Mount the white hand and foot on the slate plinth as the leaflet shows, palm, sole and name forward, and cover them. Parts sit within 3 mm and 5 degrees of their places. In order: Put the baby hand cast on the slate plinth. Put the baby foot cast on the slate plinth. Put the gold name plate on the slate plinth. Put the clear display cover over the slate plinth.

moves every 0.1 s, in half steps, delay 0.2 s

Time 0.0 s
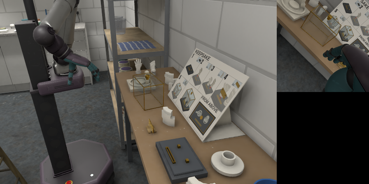C527 R438589461500600500591500541096t515488623i521606624m504606625r487607622l472604602e417508528

hold
R500500502 B500496503
B500487510
B500474520
B500461530
B500449538
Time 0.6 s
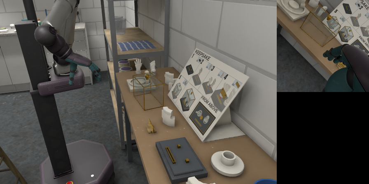C527 R442588459500600500590500544096t515488623i521606624m504606625r487607622l472604602e420508525

B500441544
B501437548
B501435550
R500498502 B501436550
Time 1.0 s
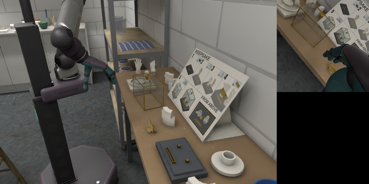C527 R460589448500600500585500553096t515488623i521606624m504606625r487607622l472604602e429508514

B501440547
B501447541
B500456534
B500467526
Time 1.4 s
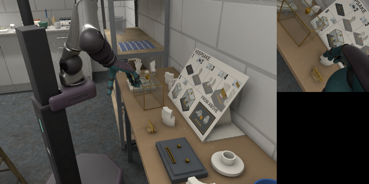C527 R488589436500600500576500566096t515488623i521606624m504606625r487607622l472604602e448508495

B500480516
hold
hold
hold
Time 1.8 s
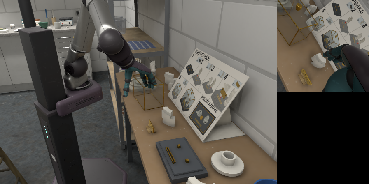C527 R497589434500600500572500569096t515488623i521606624m504606625r487607622l472604602e454508491

hold
hold
hold
hold
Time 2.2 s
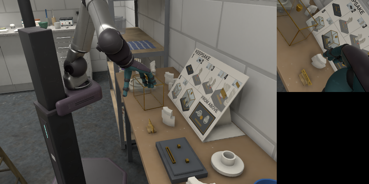C527 R497589434500600500572500569096t515488623i521606624m504606625r487607622l472604602e455508491

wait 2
Ri501500500r500487501l500497502
Ri502500500m501500500r500460494l502476507
Ri502500500m502500500r502440468l506444494
Rm502500500r503451451l507440465
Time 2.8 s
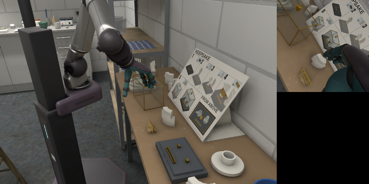C527 R497589434500600500572500569096t515488623i522605624m504606625r487588622l472597606e455508491

Rr503477455l504464454
Rl501492468
Rl500501486
Rt500502501i500497501m500498500r500500497
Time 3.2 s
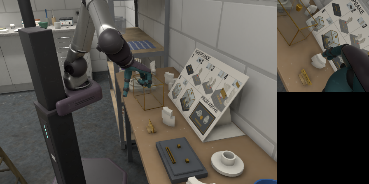C527 R497589434500600500572500569096t515488623i523606624m506606625r490540569l478538565e455508491

R498494508500502500500t500512501i500485501m500488500
R499484520498506502500t500511501
R499480542494514506500t500513501i501489500m500488500
R500480566492522508500t500512500i501490500m500488500
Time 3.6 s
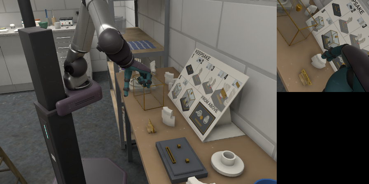C527 R497588434500600500573500569086t515495624i523595626m506599625r490540567l478539560e454508491

R501486594490530512500t500512500i500489500m500488500
R502490620489538516500t500507500i500501500m500493500
R503496638489544520500t500509500i499497500m500495500r500501499l500501498
R503500650489550520500t500503500i500497500m500496500l500500499
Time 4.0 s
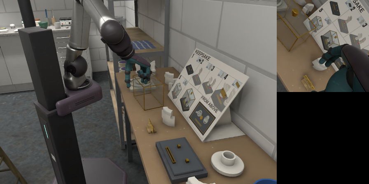C527 R497585448492600495582509556057t515510625i524582626m506583625r490540566l479539560e437501502

R505504654491552518500t500502500i500496500
R508506656491552516500t500503500m500497500
R505506654494552514500t500500499i500499500m500499500r500500501
R505508654496554512500t500499500
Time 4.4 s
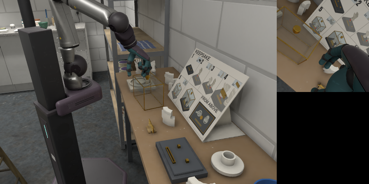C527 R497586470480598494592521534051t515514625i524580626m506580625r490541566l478539559e413500502

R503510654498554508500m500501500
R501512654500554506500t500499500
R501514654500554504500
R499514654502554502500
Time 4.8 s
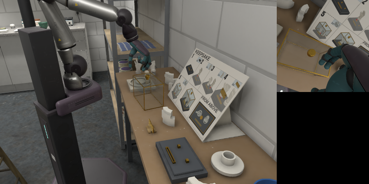C527 R497587496472596498596528505050t515514625i524580626m506579625r490541566l478539559e402501498

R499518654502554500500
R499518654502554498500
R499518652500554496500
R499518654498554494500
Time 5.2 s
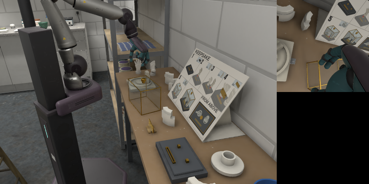C527 R497590526472596508592529472050t515514624i524580626m506579625r490541566l478539559e408500499

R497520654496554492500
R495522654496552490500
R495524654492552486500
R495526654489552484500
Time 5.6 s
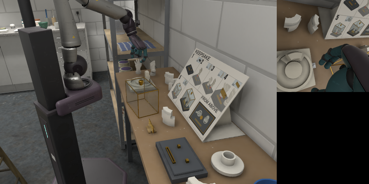C527 R497593552479597513580524445050t515514624i524580626m506580625r490541566l478539559e423500505

R495528654485552483500
R493532654483552483500
R495534650483548485500
R495536646484542487500
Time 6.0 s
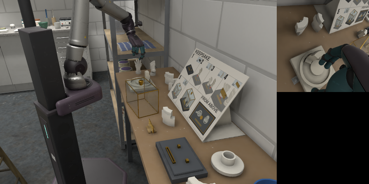C527 R497597575490599510564514425050t515514624i524580626m506580625r490541566l478539559e438503517

R497534628486534491500
R498534608490524494500
R501528582494514496500
R502522558498508498500e520552555
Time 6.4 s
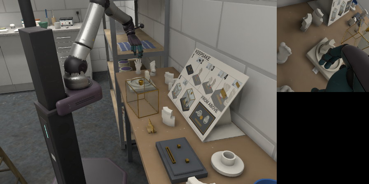C527 R496603598499600501545502411050t515514624i524580626m506580625r490541566l478539559e451516543

R501514534
hold
hold
R500500498
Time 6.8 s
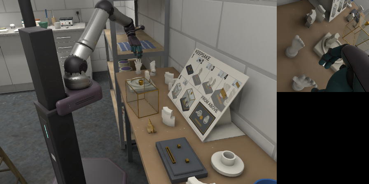C527 R497607609500600499541499409050t515514624i524580626m506580625r490541566l478539559e455526555

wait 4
R500496496
R500496494
hold
hold
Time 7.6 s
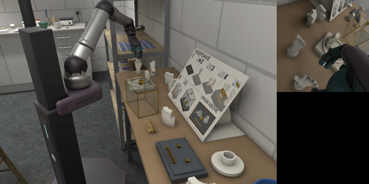C527 R497607609500600500541500409050t515514624i524580626m506580625r490541566l478539559e455526555

hold
R502520498502502500500t500503500i500497500m500497500
R502540500502504500500t500505500i500495500m500495500
R502564498t500505500i500494500m500495500
R500574498t500504500i500494500m500495500
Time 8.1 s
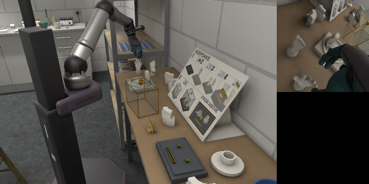C527 R497607608500600500541500409049t515514624i524579626m506579625r490541566l478539559e455526555

R500572498t500504500i500494500m500495500
R500564498i500494500m500495500
R500540498t500504500i500493500m500495500
Rt500504500i500493500m500495500
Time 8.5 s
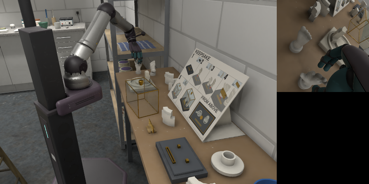C527 R497619609500600500539500408036t515520624i524571626m506572625r490541566l478539559e456530558

Rt500504500i500493500m500495500
Rt500504500i500493500m500495500
Rt500504500i500498499m500495500
Rt500504500m500495500
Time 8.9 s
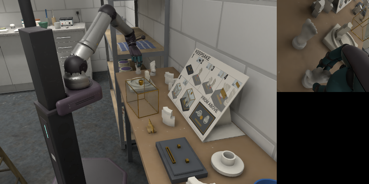C527 R497624609500600500539500408025t515525624i524563626m506566625r490541566l478539559e457532559

Rt499505500m500495500
Rt499505500m500494500
Rt500505500i500501500m500494499
Rt500504499i500499500m500498499
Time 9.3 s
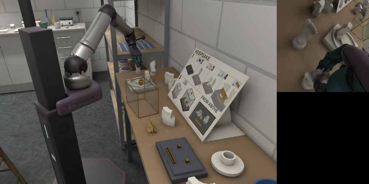C527 R497624609500600500539500408015t515530624i524561625m506559626r490541566l478539559e457532559

Rt501512497i499495499m500495497r500500498l501501498
R500500498t502519493i499491497m500491495r500500497
Rt502520492i499491497m499489494l501501497
Rt502521492i499491497m499488494r500500497
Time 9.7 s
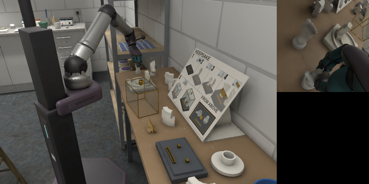C527 R497624609500600500539500408011t515532624i523559625m506558626r490541565l479539558e457532559

R500490496r500500497l500500498
R498476496l500500498
R498460492r500500497l500500498e500484486
R496448488500498500500e495476478
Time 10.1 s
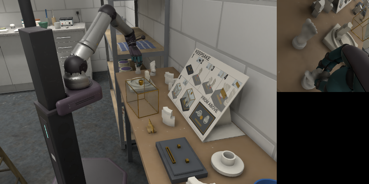C527 R497624609500600500539500408010t516533624i524559625m506558625r490541562l479540556e457532559

R499442472500496500500r499500497l500501498e493466466
R502440454500492500500e486452452
R508432430500486500500t501520493r500501498l500501498e482438433
R511426408500482500500
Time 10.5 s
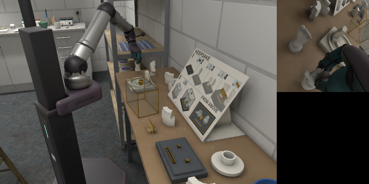C527 R496617607500600500540500408010t516533624i524559625m506558625r490541559l479540553e456528556

R516418387500478500500
R518412375500476500500r500501499l500501499
R519412369500474500500
R519414365500474500500
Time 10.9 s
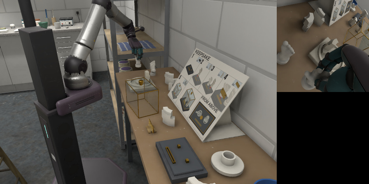C527 R498605594500600500548500412010t515533624i524558625m506558625r490541557l478541552e452516542

R519418361498472500500r499501499
R521424359498472500500
R523432355498470500500
R523440351500470500500
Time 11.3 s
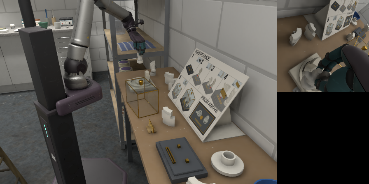C527 R502590569500600501563501422010t515533624i524558625m506558625r490543556l478542551e437502518

R523448349500470498500
R525456347500470498500
R525464345498470498500
R526474343498468500500
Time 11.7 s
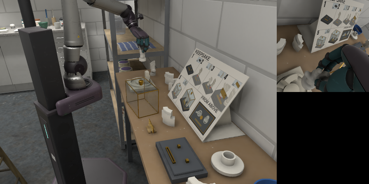C527 R506581548500600501574501433010t515533624i524558625m506558625r490543556l478542551e424500506

R526482341498468500500
R526488341500468500500
R526494341500468498500
R528498343500468498500
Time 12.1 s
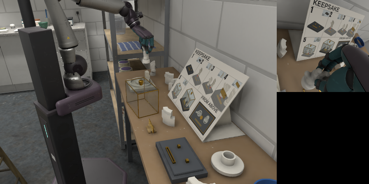C527 R510576522500600500585500447010t515533624i524558625m506558625r490543556l478542551e408500498

R528504343500468498500
R530508343498468498500
R529514345498468498500
R527518351498470498500
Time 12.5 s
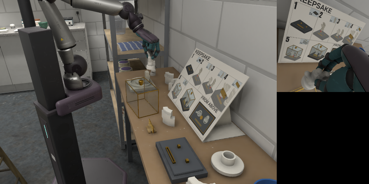C527 R515576496500600501593501464010t515533624i524558625m506558625r490543556l478542551e403501497

R527520357498470498500
R527524363498472498500
R527526365498472498500
R529532361498472496500e671520518
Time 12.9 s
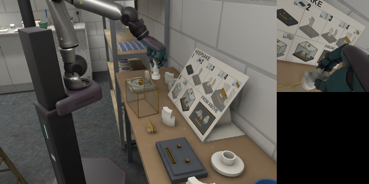C527 R520579471499600501598501481010t515533624i524558625m506558625r490543556l478542551e413500500

R531538355498470496500
R533548351500470496500
R531556353500470498500
R529562355500472498500
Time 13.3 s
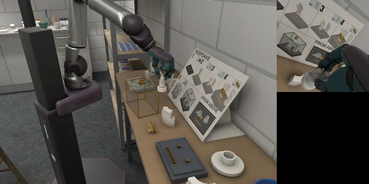C527 R525584448500600500600500497010t515533624i524558625m506558625r490543556l478542551e440502505

R527568359500474498500
R525572365500478498500
R522574375500482498500
R518570395500486498500
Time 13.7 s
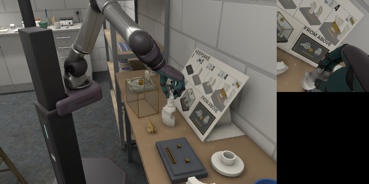C527 R530594424500600500599500513010t515533624i524558625m506558625r490543556l478542551e464513490

R513564417
R510550442500496498500
R505538460
R503522478
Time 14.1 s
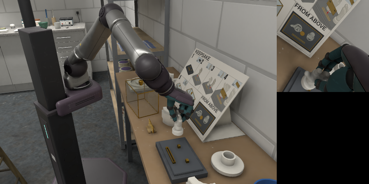C527 R534606405500600500597500522010t515533624i524558625m506558625r490543556l478542551e474527471

hold
hold
hold
hold
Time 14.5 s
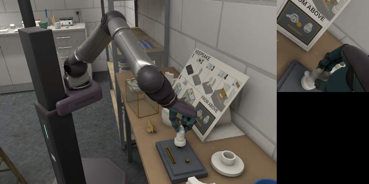C527 R535611399501600500597499523010t515533624i524558625m506558625r490543556l478542551e476532466

hold
R498498504
R496496506
Re504502506
hold
R498498502
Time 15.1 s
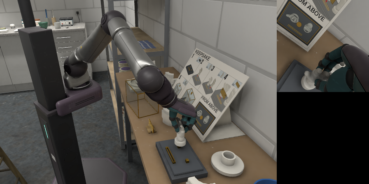C527 R535611400501600500597499523010t515533624i524558625m506558625r490543556l478542551e476531466

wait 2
R498500502
R498502500502500500500
R496504498
R496504498504502502500
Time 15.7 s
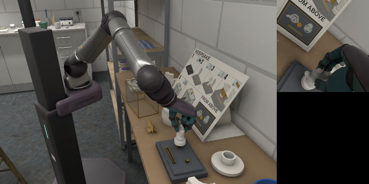C527 R535611400501600500597499523010t515533624i524558625m506558625r490543556l478542551e477532467

R496504498
hold
R498502498
R498504500
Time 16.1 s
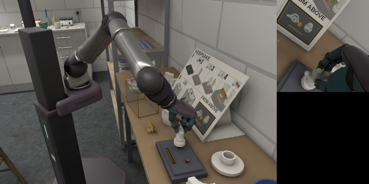C527 R535612400500600502597499522010t515533624i524558625m506558625r490543556l478542551e477533466

R498508500
R498510502
R498510502
R498510502
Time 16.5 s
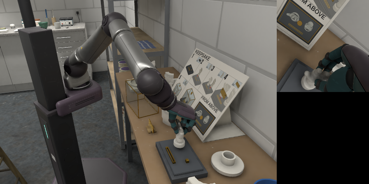C527 R535614399500600502598500522010t515533624i524558625m506558625r490543556l478542551e477533465

R498510502
R498510500
R498510500
R498510502
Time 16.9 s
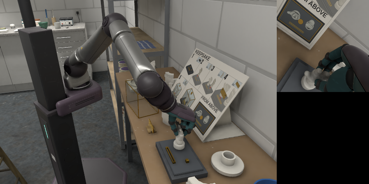C527 R534615399500600502598500522010t515533624i524558625m506558625r490543556l478542551e477534465

R498510502
hold
R498498502
hold
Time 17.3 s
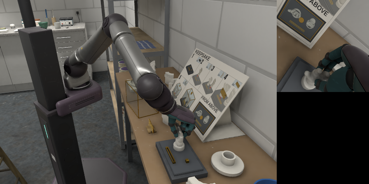C527 R534617399500600502598499522010t515533624i524558625m506558625r490543556l478542551e477534465

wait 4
Rt501513496i499494498m500493497
Rt500503499i500499499m500498499
Rt500499500i500502500m500501500
Rt500497500i500504500m500503500
Rt500494500i500507501m500509500r500500501l500500501
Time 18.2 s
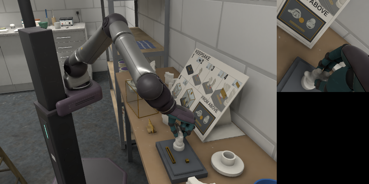C527 R534617399500600502598500522012t515532624i524559625m506558626r490543556l478542551e477534465

Rt500490500i500509501m500513500r500498504l500498504
Rt500494500m500509500r500499503l500499503
Rt500498500m500503500r500498506l500499504
hold
